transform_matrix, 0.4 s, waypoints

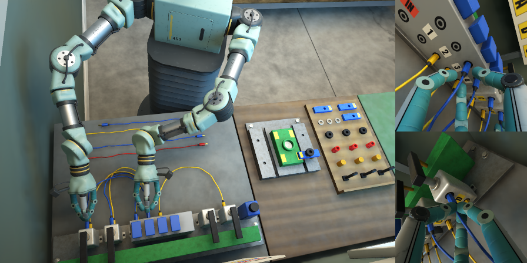R 808 -217 98, 78 25 -58, -50 -33 -80, 1, tips 0 -15 145, 6 -4 147, -3 3 148. L 743 -23 98, 88 21 -43, 42 10 90, 25, tips 0 28 146, 13 -8 148, -16 -9 150. Base. Camera 926 43 1134, -44 6 -90, -15 98 13
right matrix: 0.388 -0.496 0.777 0.808 -0.912 -0.328 0.247 -0.217 0.133 -0.804 -0.579 0.098; gripper: 0.001; thumb: 0.000 -0.015 0.145; index: 0.006 -0.004 0.147; middle: -0.003 0.003 0.148
left matrix: -0.236 0.419 0.877 0.743 0.972 0.102 0.213 -0.023 -0.001 0.902 -0.431 0.098; gripper: 0.025; thumb: 0.000 0.028 0.146; index: 0.013 -0.008 0.148; middle: -0.016 -0.009 0.150
base: 0.000 0.000 0.000

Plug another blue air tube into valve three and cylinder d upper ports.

right matrix: 0.389 -0.496 0.776 0.807 -0.911 -0.329 0.246 -0.218 0.134 -0.803 -0.580 0.098; gripper: 0.003; thumb: 0.000 -0.012 0.144; index: -0.006 -0.003 0.141; middle: 0.008 -0.005 0.141
left matrix: -0.236 0.418 0.877 0.743 0.972 0.103 0.212 -0.023 -0.001 0.902 -0.431 0.099; gripper: 0.038; thumb: 0.000 0.046 0.147; index: 0.015 -0.009 0.147; middle: -0.015 -0.009 0.147
base: 0.000 0.000 0.001
